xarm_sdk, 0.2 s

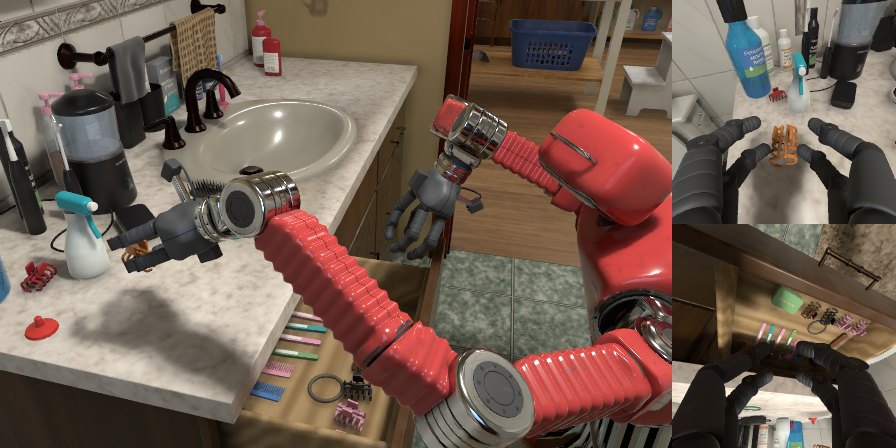R 529 76 844, 45 20 -87, -40 92 1, 27, tips 18 -22 146, 18 21 146, -18 21 146, -18 -21 146. L 860 349 960, 86 -15 -48, -24 -96 -12, 52, tips 18 34 146, 18 -34 147, -18 -24 149, -18 23 149. Camera 413 917 1392, 23 -82 -52, -96 -27 -1
right.set_servo_cartesian([529.5, 75.6, 844.1, 179.6, 29.7, -156.9])
right.set_gripper_position(185)
right.move_thumb(17.9, -22.0, 146.2)
right.move_index(18.4, 21.4, 146.4)
right.move_middle(-18.4, 21.2, 146.1)
right.move_ring(-18.4, -21.2, 146.3)
left.set_servo_cartesian([859.6, 349.4, 959.5, -165.8, -60.1, -26.2])
left.set_gripper_position(347)
left.move_thumb(18.4, 33.7, 146.4)
left.move_index(18.4, -33.8, 146.8)
left.move_middle(-18.4, -23.7, 149.4)
left.move_ring(-18.4, 23.4, 149.4)

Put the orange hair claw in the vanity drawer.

right.set_servo_cartesian([479.9, 58.2, 834.9, 179.8, 23.0, -157.8])
right.move_thumb(17.9, -21.8, 146.2)
right.move_index(18.4, 21.6, 146.4)
right.move_middle(-18.4, 21.5, 145.7)
right.move_ring(-18.4, -21.8, 146.4)
left.set_servo_cartesian([826.2, 310.7, 967.0, -168.8, -56.8, -25.1])
left.move_thumb(18.4, 33.6, 146.8)
left.move_index(18.4, -34.0, 146.9)
left.move_middle(-18.4, -18.3, 148.3)
left.move_ring(-18.4, 18.2, 148.2)
